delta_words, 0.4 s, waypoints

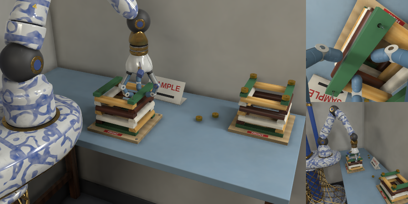R -47 532 1086, -1 100 0, -90 -1 43, 47, tips 0 -32 133, 27 16 132, -28 16 133. Base. Camera 1463, 0 46 89, 100 0 0

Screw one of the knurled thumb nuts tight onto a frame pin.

R right 20 up 39 away 4 close 9t500504500i496498500m504498500 B500500500
